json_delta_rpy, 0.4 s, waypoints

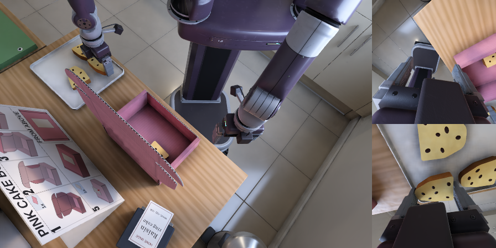R 82 -485 46, 0 1 -100, -77 -64 0, 81. L 409 -61 137, 0 0 -100, 0 -100 0, 94. Base. Camera 644 -283 782, -40 12 -91, 5 99 11

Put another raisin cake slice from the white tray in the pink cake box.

{"right": {"position": {"x": -0.7, "y": 0.5, "z": 35.8}, "rotation": {"roll": 0.2, "pitch": 0.0, "yaw": 0.0}, "grip": 0.80}, "left": {"position": {"x": -0.1, "y": 0.4, "z": 0.1}, "rotation": {"roll": -0.1, "pitch": -0.1, "yaw": 0.0}}}
